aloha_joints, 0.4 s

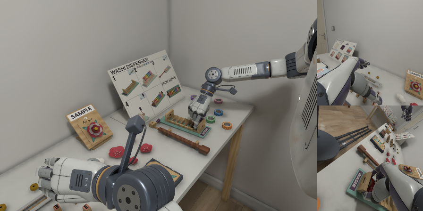R joints -5 62 -11 94 97 -63 -85, 414 -394 39, 11 -3 -99, 20 98 -1, 28, tips 15 17 124, 15 75 125, 6 44 67, -10 42 59, -22 41 54. L joints 2 23 -14 132 -4 -58 77, 539 171 254, 61 -50 -61, -77 -57 -30, 96, tips 15 12 123, 21 -106 124, 4 -106 125, -13 -107 122, -28 -104 102. Torso joints 760. Base. Camera 221 396 597, 39 -78 -50, -90 -43 -3
[0.027, 0.409, -0.252, 2.301, -0.063, -1.015, 1.351, 1.00, 0.015, 0.012, 0.123, 0.021, -0.106, 0.124, 0.004, -0.106, 0.125, -0.013, -0.107, 0.122, -0.028, -0.104, 0.102, -0.081, 1.081, -0.196, 1.634, 1.687, -1.093, -1.489, 0.29, 0.015, 0.017, 0.124, 0.015, 0.075, 0.125, 0.006, 0.044, 0.067, -0.010, 0.042, 0.059, -0.022, 0.041, 0.054, 0.760, 0.000, 0.000, 0.000]

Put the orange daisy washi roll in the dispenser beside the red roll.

[0.027, 0.408, -0.252, 2.302, -0.063, -1.016, 1.351, 1.00, 0.015, 0.012, 0.123, 0.021, -0.106, 0.124, 0.004, -0.106, 0.125, -0.013, -0.107, 0.122, -0.028, -0.104, 0.102, -0.134, 1.130, -0.129, 1.674, 1.751, -1.090, -1.414, 0.42, 0.015, 0.008, 0.124, 0.016, 0.085, 0.126, 0.006, 0.044, 0.073, -0.010, 0.040, 0.064, -0.021, 0.040, 0.058, 0.760, 0.000, 0.000, 0.000]
